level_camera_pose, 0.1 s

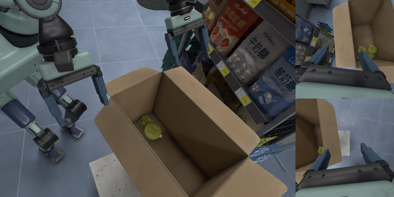R -101 360 225, 28 87 -40, -79 -3 -61, 94. L 182 350 446, 42 81 -42, -89 27 -38, 94. Camera 1259, 11 80 59, 99 -13 0
R475590306528587460421497439094 L545587362542581458411527462094

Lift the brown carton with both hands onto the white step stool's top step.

done
